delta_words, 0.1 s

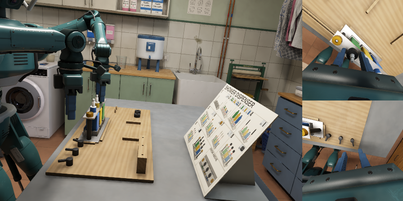R -215 243 671, 0 100 -1, 44 -1 -90, 35. L -201 289 1037, -1 100 -1, 51 0 -86, 42. Base. Camera 426, 3 26 97, 99 -10 0

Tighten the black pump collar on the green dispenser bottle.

R right 0 L right 0 close 40 B500500500
